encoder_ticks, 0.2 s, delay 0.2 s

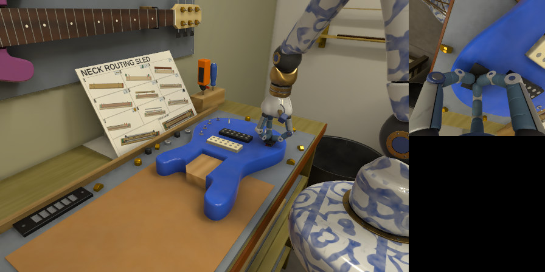R joints 27 17 -4 127 4 33 -35, 379 -184 72, 6 -2 -100, 100 1 6, 4, tips 0 -13 132, 6 5 132, -8 5 131. Torso joints 591. Base. Camera 139 558 459, 49 -75 -45, -83 -56 3
2350,2243,1997,3490,2093,2424,1653,4,0,-13,132,6,5,132,-8,5,131,591,0,0,2048

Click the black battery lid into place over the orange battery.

2352,2254,1999,3493,2096,2410,1650,0,0,-8,129,0,0,127,-3,2,127,591,0,0,2048
